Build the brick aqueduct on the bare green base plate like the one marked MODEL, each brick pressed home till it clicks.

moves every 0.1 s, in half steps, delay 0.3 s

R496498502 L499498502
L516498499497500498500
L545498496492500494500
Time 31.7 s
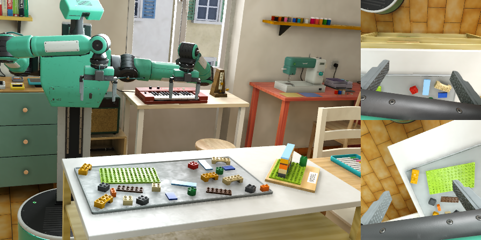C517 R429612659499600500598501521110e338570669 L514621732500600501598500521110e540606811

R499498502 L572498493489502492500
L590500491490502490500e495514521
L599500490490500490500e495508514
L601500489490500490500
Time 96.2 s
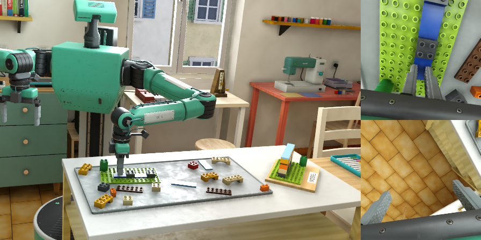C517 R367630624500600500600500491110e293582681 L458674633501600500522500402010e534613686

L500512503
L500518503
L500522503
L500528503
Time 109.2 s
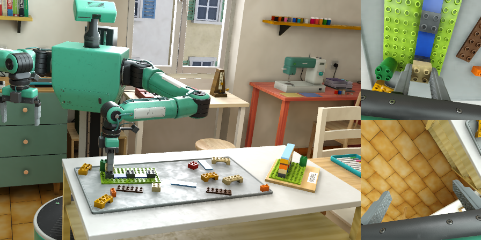C517 R367630624500600500600500491110e293582681 L448670631501600500522500402031e527611680

L499502502
hold
hold
L499508502
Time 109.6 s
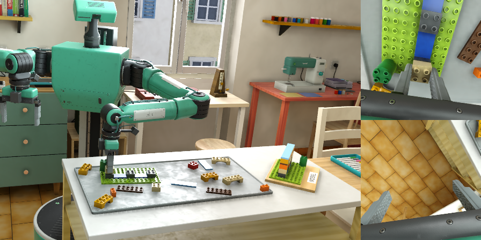C517 R367630624500600500600500491110e293582681 L448671631501600500522500402031e527612680

L499516502
L500520503
L500518503
hold
hold
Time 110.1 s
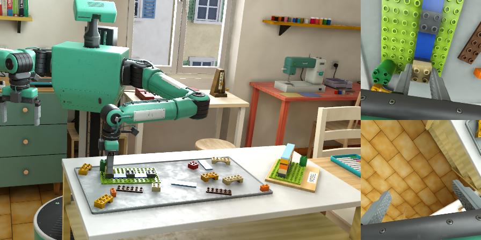C517 R367630624500600500600500491110e293582681 L448672631501600500522500402031e527612680

L499510502
L498502503502500501515
hold
L499500502
hold
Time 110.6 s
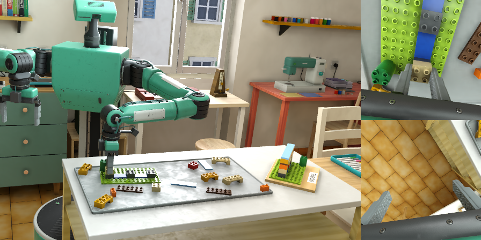C517 R367630624500600500600500491110e293582681 L448672631501600500522500402031e527613680

L500490503
L499474504
L504456501
L531450491500504500500
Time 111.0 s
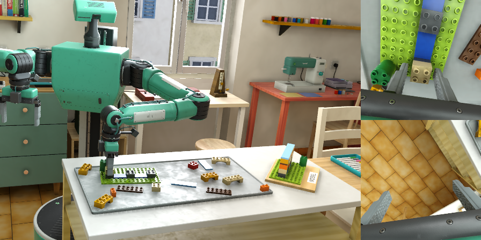C517 R367630624500600500600500491110e293582681 L448672631500600500522500402046e527613680

L564458480500508500500
L588478474500508500500e535480530
L597498471498508499500
L598510470498508499500
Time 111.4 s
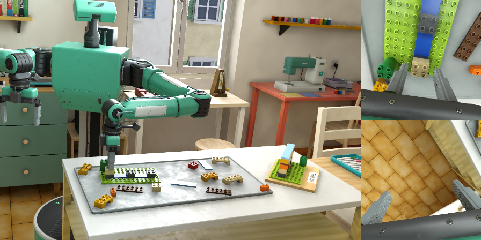C517 R367630624500600500600500491110e293582681 L452664629500600500520500402046e531609682

L597516469500508500500
L595520470500508500500
L593522474498510499500
L581520477498510499500
